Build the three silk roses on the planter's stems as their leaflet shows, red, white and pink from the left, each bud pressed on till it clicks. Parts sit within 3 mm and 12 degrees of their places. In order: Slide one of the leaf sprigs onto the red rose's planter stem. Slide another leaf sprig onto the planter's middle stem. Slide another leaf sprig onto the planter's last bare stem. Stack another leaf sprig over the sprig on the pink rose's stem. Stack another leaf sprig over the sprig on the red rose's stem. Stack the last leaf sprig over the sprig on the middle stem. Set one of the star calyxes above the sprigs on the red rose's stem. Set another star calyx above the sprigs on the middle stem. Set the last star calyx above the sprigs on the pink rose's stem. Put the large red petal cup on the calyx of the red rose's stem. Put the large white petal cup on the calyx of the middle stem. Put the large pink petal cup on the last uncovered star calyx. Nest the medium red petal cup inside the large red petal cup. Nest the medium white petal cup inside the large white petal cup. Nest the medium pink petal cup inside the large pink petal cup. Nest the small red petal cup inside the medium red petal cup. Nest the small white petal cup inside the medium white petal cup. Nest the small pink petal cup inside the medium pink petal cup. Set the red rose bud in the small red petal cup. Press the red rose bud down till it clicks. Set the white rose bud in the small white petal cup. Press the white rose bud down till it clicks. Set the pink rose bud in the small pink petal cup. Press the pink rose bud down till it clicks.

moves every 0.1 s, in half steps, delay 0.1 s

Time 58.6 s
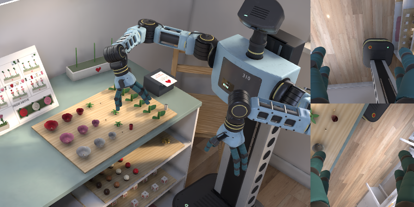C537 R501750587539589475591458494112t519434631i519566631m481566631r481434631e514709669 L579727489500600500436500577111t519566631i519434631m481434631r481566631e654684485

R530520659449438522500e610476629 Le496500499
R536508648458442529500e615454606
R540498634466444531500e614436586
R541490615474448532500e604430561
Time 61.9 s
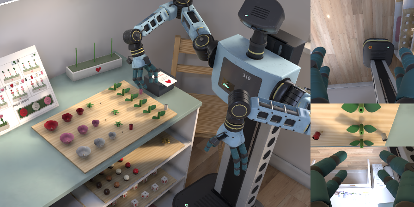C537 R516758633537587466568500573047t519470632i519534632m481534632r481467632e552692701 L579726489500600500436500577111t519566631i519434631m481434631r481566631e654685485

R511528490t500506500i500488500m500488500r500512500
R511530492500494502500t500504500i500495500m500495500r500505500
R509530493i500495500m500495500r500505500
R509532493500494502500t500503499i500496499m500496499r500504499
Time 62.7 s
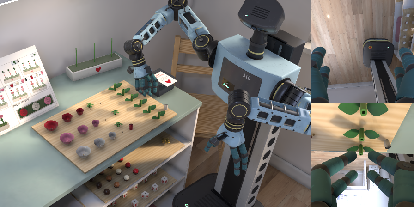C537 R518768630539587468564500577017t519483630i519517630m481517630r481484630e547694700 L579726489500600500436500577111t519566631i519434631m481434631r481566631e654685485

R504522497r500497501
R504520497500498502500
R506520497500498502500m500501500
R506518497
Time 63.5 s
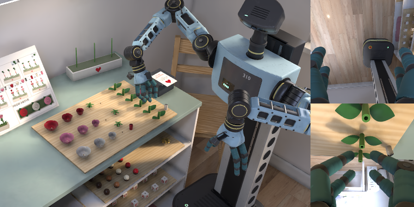C537 R519775629539587469562500579023t519480631i519520631m481520631r481480631e544696698 L579726489500600500436500577111t519566631i519434631m481434631r481566631e654685485

R504504499
R502504500
hold
hold
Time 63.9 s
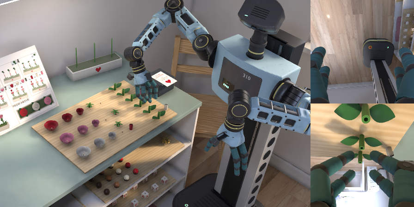C537 R519776629539587469562500579023t519480631i519520631m481520631r481480631e543696698 L579726489500600500436500577111t519566631i519434631m481434631r481566631e654685485

hold
R506504499
R511512494
R517522489
R520530485
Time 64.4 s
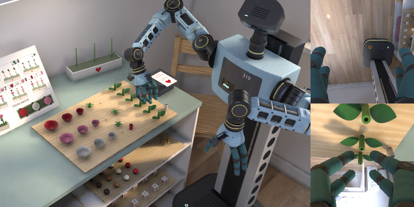C537 R520778628539587469562500579023t519480631i519520631m481520631r481480631e543696698 L579726489500600500436500577111t519566631i519434631m481434631r481566631e654685485

R518534487
R517532489
R511526494
R506518497
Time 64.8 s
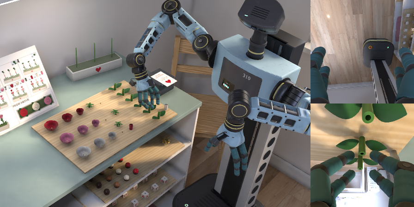C537 R523783626540587469562500579023t519480631i519520631m481520631r481480631e541698697 L579726489500600500436500577111t519566631i519434631m481434631r481566631e654685485

hold
hold
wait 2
Rt500505500i500495500m500495500r500505500
hold
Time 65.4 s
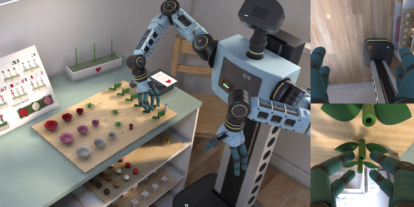C537 R523784626539587469562500579023t519480631i519520631m481520631r481480631e540698697 L579726489500600500436500577111t519566631i519434631m481434631r481566631e654685485

Rt500505500i500495500m500495500
Rt500505500i500495500m500495500r500505500
Rt500505500i500495500m500495500r500505500
Rt500505500i500495500m500495500r500505500
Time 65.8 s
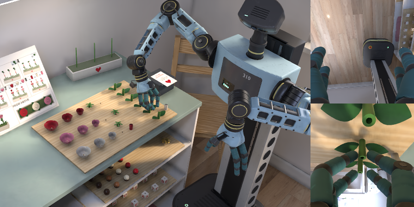C537 R523784626539587469562500579010t519487631i519514631m481514631r481486631e540698697 L579726489500600500436500577111t519566631i519434631m481434631r481566631e654685485

Rt500499500i500500499m500495500r500505500
Ri500500499m500495500r500505500
Rt500499499m500495500r500505500
Rm500495500r500505500
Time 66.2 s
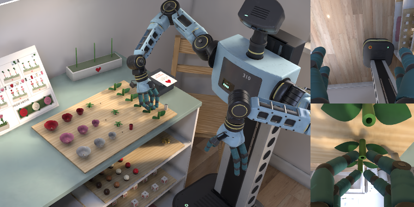C537 R523784626539587469562500579011t519487631i519514631m481508631r481492631e540698697 L579726489500600500436500577111t519566631i519434631m481434631r481566631e654685485

Rt500504499i500496499m500498499r500502499
hold
Ri500496499m500498498r500502498
Ri500496499
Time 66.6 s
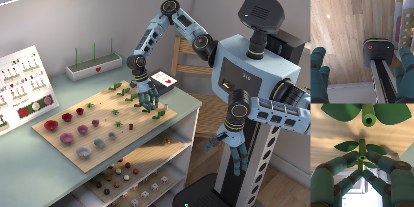C537 R523784626539587469562500579008t519488631i519513631m481507631r481493631e540698697 L579726489500600500436500577111t519566631i519434631m481434631r481566631e654685485

hold
hold
R502492500
R502482502
R498464502500502502500
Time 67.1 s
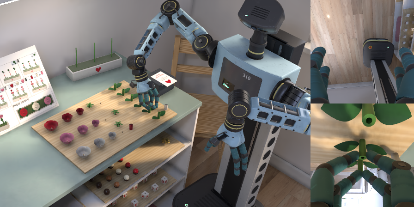C537 R523784626539587469562500579008t519489631i519513631m481507631r481493630e540698697 L579726489500600500436500577111t519566631i519434631m481434631r481566631e654685485

R494450503500508500500
R481442505500518500500e528488514
R465442509500530500500
R451446513500538500500
